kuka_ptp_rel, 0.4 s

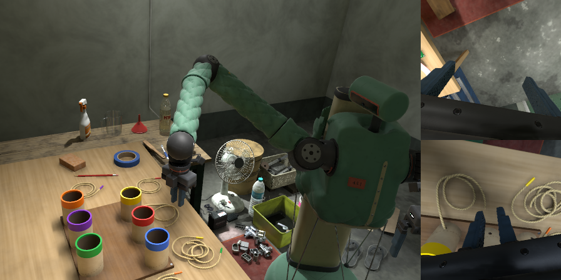R joints 36 128 -44 117 117 -76 34, 398 -726 101, 0 1 -100, 57 82 1, 20. L joints 117 15 -91 88 -64 97 -105, 707 -120 258, 0 0 -100, 0 100 0, 110. Torso joints 449. Camera 1350 -636 833, -89 0 -46, -5 99 9

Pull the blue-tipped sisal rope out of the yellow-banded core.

R: PTP_REL {A1 -0.85, A2 -0.45, A3 -1.66, A4 -0.78, A5 -0.90, A6 1.52, A7 2.85}
